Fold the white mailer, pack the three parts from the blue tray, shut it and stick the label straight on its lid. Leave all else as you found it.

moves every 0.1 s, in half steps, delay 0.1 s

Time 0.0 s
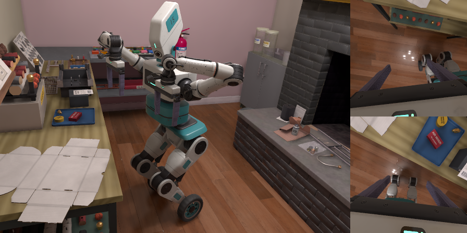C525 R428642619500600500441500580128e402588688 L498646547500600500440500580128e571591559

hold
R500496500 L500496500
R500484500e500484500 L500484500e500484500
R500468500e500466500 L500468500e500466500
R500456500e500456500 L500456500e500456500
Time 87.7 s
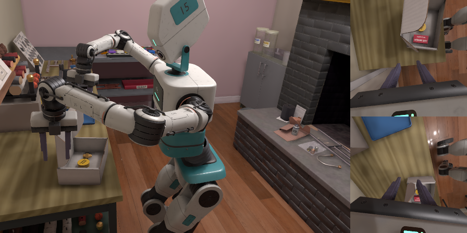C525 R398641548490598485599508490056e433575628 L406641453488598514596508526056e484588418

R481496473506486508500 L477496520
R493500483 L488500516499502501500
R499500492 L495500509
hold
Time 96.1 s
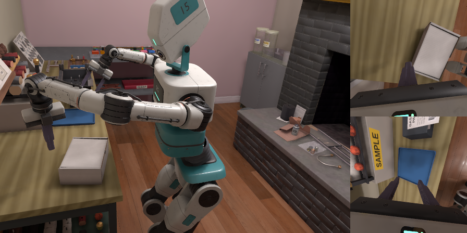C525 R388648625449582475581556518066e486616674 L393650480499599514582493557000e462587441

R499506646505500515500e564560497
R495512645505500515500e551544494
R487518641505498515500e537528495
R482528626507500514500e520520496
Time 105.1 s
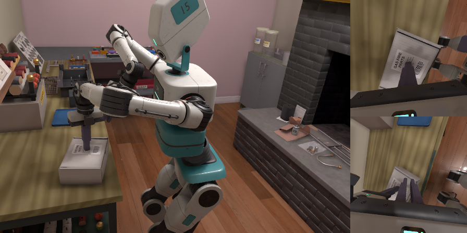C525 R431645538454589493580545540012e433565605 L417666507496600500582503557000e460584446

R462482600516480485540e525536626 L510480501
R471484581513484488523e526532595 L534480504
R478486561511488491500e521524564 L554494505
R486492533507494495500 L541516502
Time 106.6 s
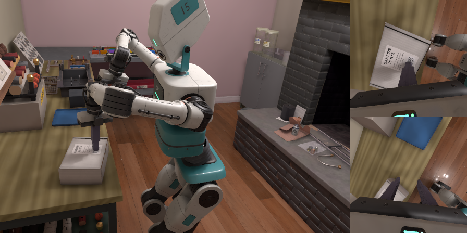C525 R423640560466594497577530557060e440574637 L426667508497600499582503558000e463583443

hold
L500490497504494498500
L499466489505488497540
L495444463507482498540e532476467
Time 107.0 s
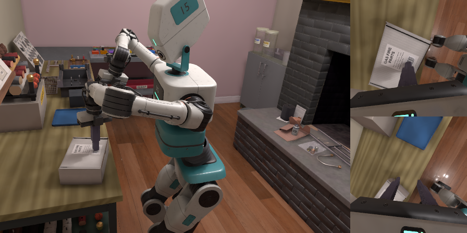C525 R423640560466594497577530557060e440574637 L426664507498600501579501561000e464582441

L495438437507476498540
L492446415510474498540
L491456401511472496540
L491458396510472495540
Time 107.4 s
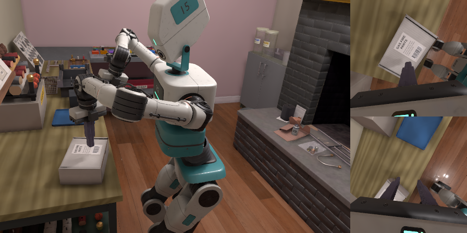C525 R423640560466594497577530557060e440573637 L425653492498600507568496573000e472579432

L492460397508472497540e558502453
L493462403508474497540e554498463
L491464407507476498526
L492470424505480497500
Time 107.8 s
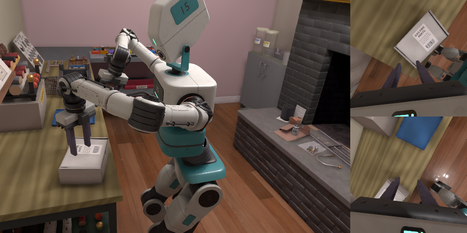C525 R423640560466594497577530557060e440574637 L423644470499599515551488585060e485581420

L495478445504484498500
L497490470
L499496489500498500500
hold
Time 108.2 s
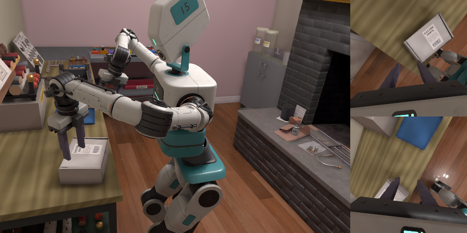C525 R423640560466594497577530557060e440574637 L422640460498598518543485589060e490582416

hold
hold
hold
hold
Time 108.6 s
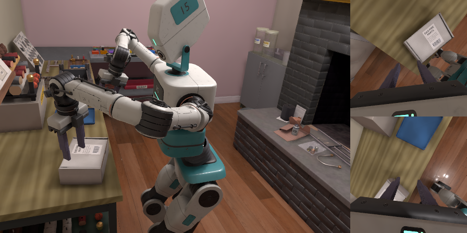C525 R423640560466594497577530557060e440574637 L422640460498598518543485589060e490582416

hold
hold
hold
hold
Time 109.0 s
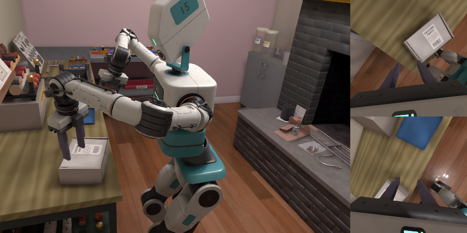C525 R423640560466594497577530557060e440574637 L422640460498598517543485589060e490582416

done
